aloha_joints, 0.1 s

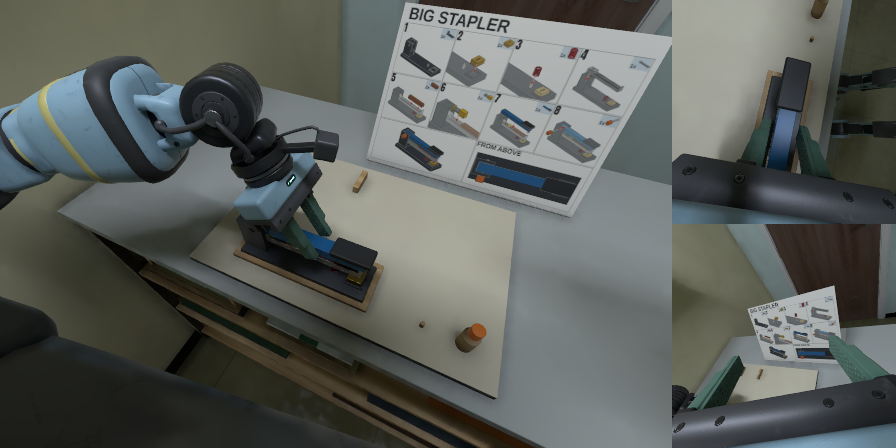R joints 100 62 -16 129 75 -83 -130, 492 -281 1192, 85 36 -38, 27 -92 -27, 108. L joints 111 48 -76 118 -80 75 -31, 438 116 889, -7 -45 -89, -99 16 0, 33. Torso joints 338. Base. Head 16 51. Camera 209 21 1232, 60 17 -78, 27 -96 0
[1.929, 0.844, -1.320, 2.068, -1.400, 1.314, -0.540, 0.30, 1.742, 1.078, -0.282, 2.258, 1.314, -1.457, -2.271, 0.98, 0.338, 0.000, 0.000, 0.000, 0.275, 0.896]

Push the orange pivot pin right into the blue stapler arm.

[1.975, 0.860, -1.279, 2.075, -1.346, 1.357, -0.509, 0.30, 1.609, 1.094, -0.228, 2.220, 1.330, -1.380, -2.153, 0.94, 0.338, 0.000, 0.000, 0.000, 0.275, 0.896]
